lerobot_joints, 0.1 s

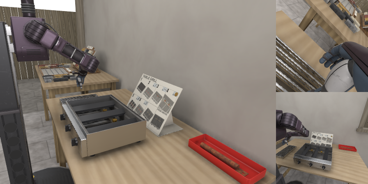R joints 57 1 -96 86 60 -46 -6, 342 209 114, 0 -1 -100, -5 100 -1, 56, tips 13 5 105, 18 74 105, 3 74 105, -11 75 102, -23 76 92. Torso joints 810. Base. Camera 2 -1234 537, 49 82 -31, 86 -51 3
{"j1.pos": 56.7, "j2.pos": 1.4, "j3.pos": -95.9, "j4.pos": 85.8, "j5.pos": 60.4, "j6.pos": -45.5, "j7.pos": -5.8, "grip.pos": 70, "thumb_x.pos": 12.8, "thumb_y.pos": 4.8, "thumb_z.pos": 104.7, "index_x.pos": 17.6, "index_y.pos": 73.6, "index_z.pos": 105.4, "middle_x.pos": 3.4, "middle_y.pos": 73.8, "middle_z.pos": 105.2, "ring_x.pos": -10.5, "ring_y.pos": 74.7, "ring_z.pos": 102.2, "little_x.pos": -22.7, "little_y.pos": 75.6, "little_z.pos": 91.5, "t1.pos": 810.1, "forward.pos": 0.0, "left.pos": 0.0, "turn_left.pos": 0.0}

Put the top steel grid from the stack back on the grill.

{"j1.pos": 54.7, "j2.pos": 1.0, "j3.pos": -96.8, "j4.pos": 82.3, "j5.pos": 60.4, "j6.pos": -43.1, "j7.pos": -8.4, "grip.pos": 70, "thumb_x.pos": 12.9, "thumb_y.pos": 4.4, "thumb_z.pos": 104.7, "index_x.pos": 17.6, "index_y.pos": 73.2, "index_z.pos": 105.4, "middle_x.pos": 3.4, "middle_y.pos": 73.0, "middle_z.pos": 105.0, "ring_x.pos": -10.6, "ring_y.pos": 74.6, "ring_z.pos": 102.2, "little_x.pos": -22.8, "little_y.pos": 76.3, "little_z.pos": 91.6, "t1.pos": 810.0, "forward.pos": 0.0, "left.pos": 0.0, "turn_left.pos": 0.0}
